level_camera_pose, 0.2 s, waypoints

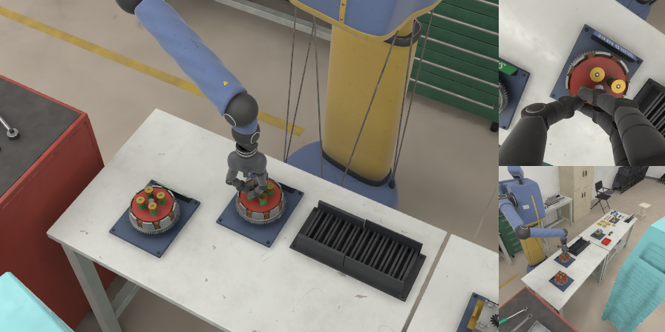R -50 1626 1184, 0 100 -1, 100 0 -8, 0, tips 0 -8 172, 15 3 172, -15 8 176. Base. Camera 1749, -2 79 62, 100 3 0
R487906546500600499600500492000t500500500i500500500m500500500 B500500500

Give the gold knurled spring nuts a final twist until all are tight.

R488909548500600500600500491000t500499501i500506504m500501500
